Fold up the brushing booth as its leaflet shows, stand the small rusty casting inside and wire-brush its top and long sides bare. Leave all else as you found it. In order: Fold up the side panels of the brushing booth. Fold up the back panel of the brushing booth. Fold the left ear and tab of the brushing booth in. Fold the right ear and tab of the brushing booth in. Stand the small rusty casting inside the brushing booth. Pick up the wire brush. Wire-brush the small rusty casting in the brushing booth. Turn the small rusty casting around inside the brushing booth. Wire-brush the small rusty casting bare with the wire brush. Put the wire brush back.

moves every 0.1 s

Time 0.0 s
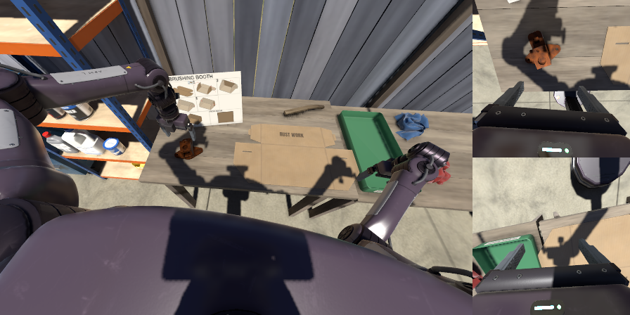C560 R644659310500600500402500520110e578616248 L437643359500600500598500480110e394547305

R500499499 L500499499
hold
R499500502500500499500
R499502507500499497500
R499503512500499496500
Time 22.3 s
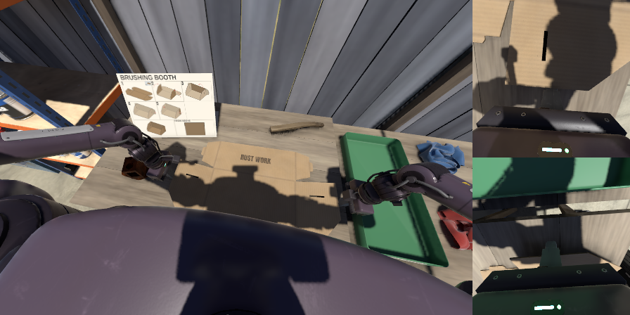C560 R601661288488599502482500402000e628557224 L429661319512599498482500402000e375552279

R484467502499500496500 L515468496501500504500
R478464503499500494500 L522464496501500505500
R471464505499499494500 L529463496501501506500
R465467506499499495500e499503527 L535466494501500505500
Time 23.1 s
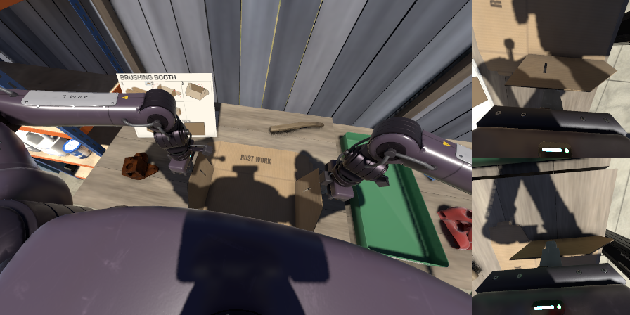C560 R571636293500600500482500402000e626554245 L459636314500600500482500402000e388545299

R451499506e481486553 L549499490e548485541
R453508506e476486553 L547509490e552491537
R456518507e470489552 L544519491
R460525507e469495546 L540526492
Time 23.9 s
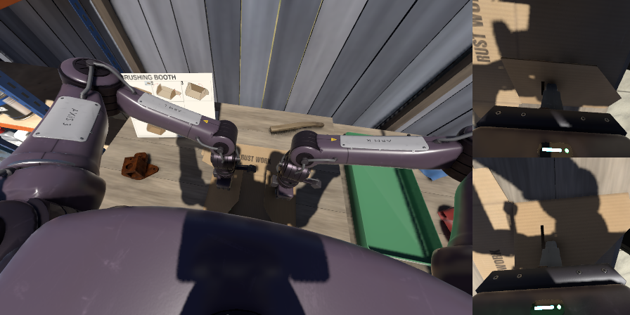C560 R539658298500600500482500402000e604556281 L490659307500600499482499402000e426553321

R494526500 L505527498
R498517499e494508503 L501517499
R499510499 L500510499
R500505499 L500505499
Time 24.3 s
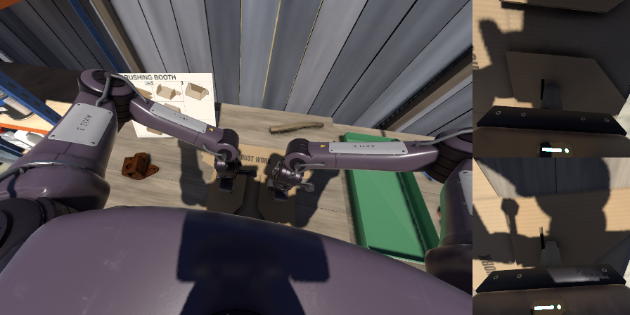C560 R538665299500600500482500402000e601561282 L491665307500600500482500402000e429559321

R500501499
R501492499 L499494499
R501482499 L498483500
R503472499 L495471500
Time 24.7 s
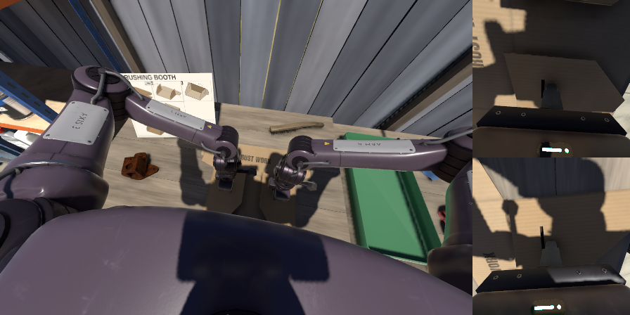C560 R539660298500600500482500402000e602559281 L490660307500600499482500402000e427557321

R507464498 L492464500e488475499
R512461497 L488462501e486472498
R516462496e516475486 L484461502
R520465495e515469483 L479464502
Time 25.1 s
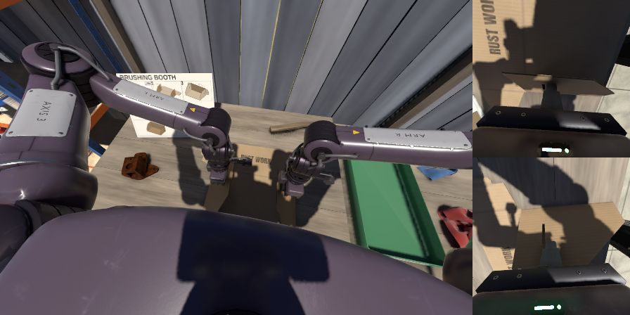C560 R545643297500600500482500402000e609549276 L484644309501600500482500402000e419546319

R523467495e517471478 L476468503
R524471495e517477475 L475471504
R524473495e515478475 L475473503e475481483
R520475495e511481478 L480476502e482478485
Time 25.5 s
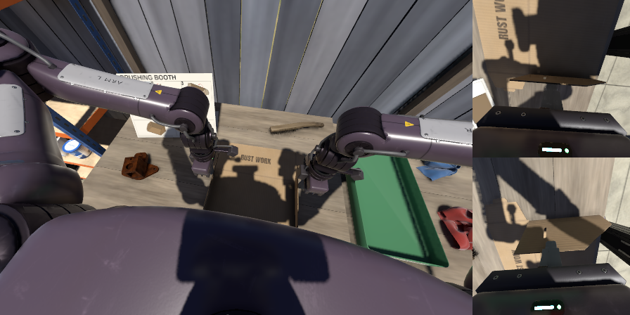C560 R556631296500600500482500402000e617537265 L474631311501600500482500402000e406537312

R514479496e507484483 L485479501e485484487
R508488498e502490492 L492487501
hold
hold
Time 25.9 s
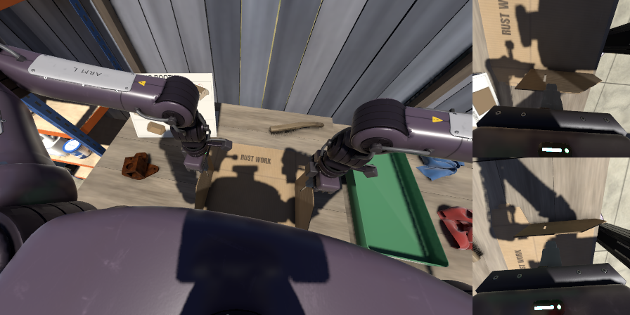C560 R559626295500600500482500402000e619533260 L471627311500600500482500402000e402533309

L500500499
hold
hold
R493501510500500500540 L511502491501500500540
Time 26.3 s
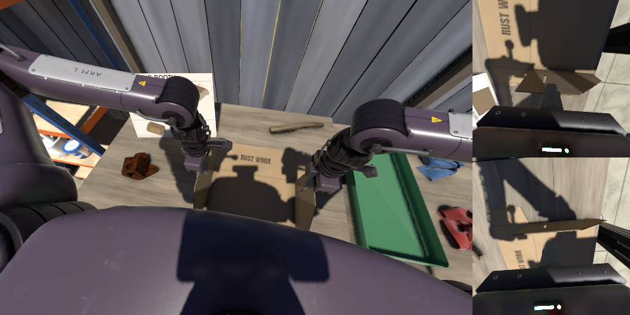C560 R559626296500600500482500402000e619533260 L471627311500600500482500402000e402533309

R486503523500500500540 L523506483500500500540
R480505533500500500540 L532509477500500500540
R477506539500500500540 L537511473500500500540
R477508541500500500540 L539514470500500500540e554507521
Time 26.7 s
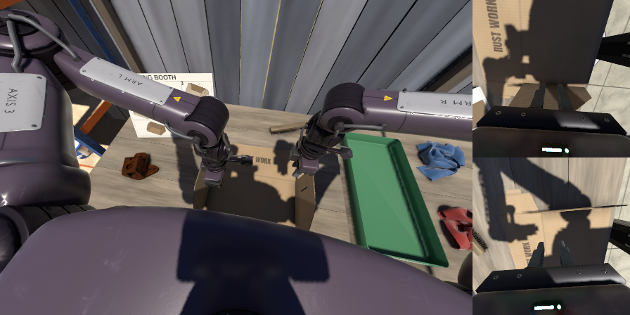C560 R550629312500600499482499402035e609533273 L486631300500600500482500402031e418534317

R479511540500500500540 L539517471500500500540e555510517
R482516538500500500540 L538520472500500500540e555516512
R485521538499500500540 L538521473500500500538e554519507
R487523539499500501529 L538522474e552521502
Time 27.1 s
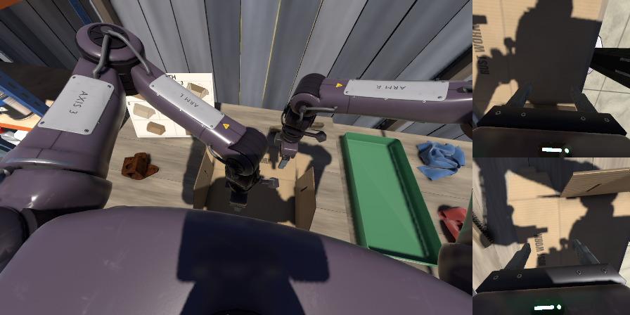C560 R543636328500600498482498402086e595537287 L501639289499600500482500402081e444541323

R488525539499500501500 L537522474500500499500e550520497
R488525537498500500500 L536522474
R488525535 L534523476
R491527527500500500500 L526524482
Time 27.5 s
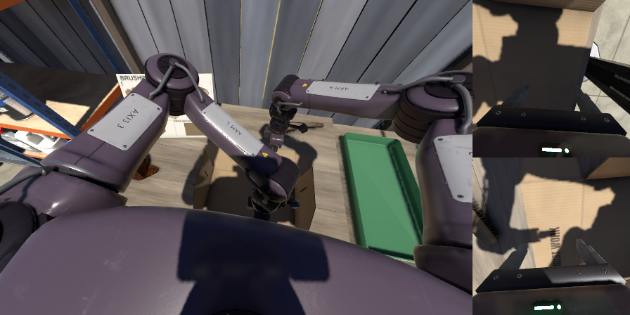C560 R537648345499600494482494402100e579545296 L518650278500600500482500402090e466551319

R494529517500500500500 L516525488
R497526508 L507523494
R499521502 L501518497
R500511499 L499509499
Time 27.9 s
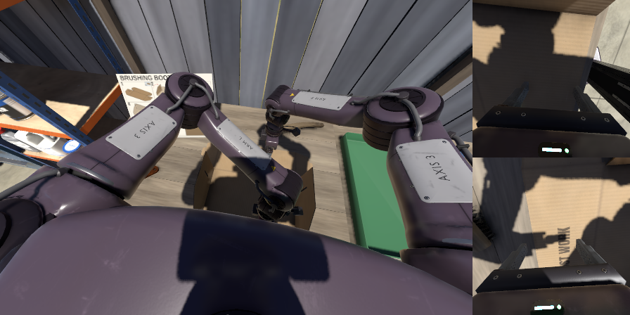C560 R536660350499600494483494402100e571554298 L522661275500600500482500402090e472558316

R500503498 L499502499
hold
hold
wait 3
R499499498
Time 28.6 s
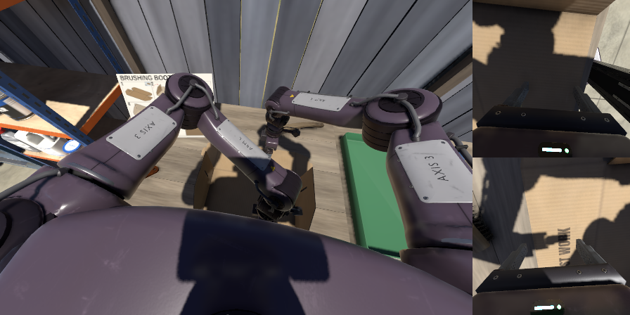C560 R536661350499600494482494402100e571554298 L522661275500600500482500402090e472558316

hold
hold
hold
R500505499 L500505500
